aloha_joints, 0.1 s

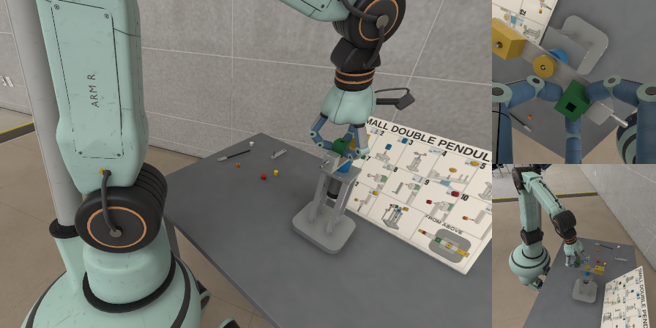R joints 36 -9 111 16 58 139, 345 -191 290, 25 -1 -97, -97 1 -25, 28, tips 0 -22 132, 20 10 132, -19 10 132. Torso joints 183. Base. Camera -110 -336 529, 61 56 -56, 70 -72 4
[0.625, -0.160, 1.944, 0.287, 1.010, 2.419, 0.20, 0.000, -0.022, 0.132, 0.020, 0.010, 0.132, -0.019, 0.010, 0.132, 0.183, 0.000, 0.000, 0.000]

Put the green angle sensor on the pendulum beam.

[0.624, -0.159, 1.948, 0.288, 1.004, 2.418, 0.09, 0.000, -0.022, 0.131, 0.008, 0.009, 0.126, -0.007, 0.008, 0.126, 0.183, 0.000, 0.000, 0.000]
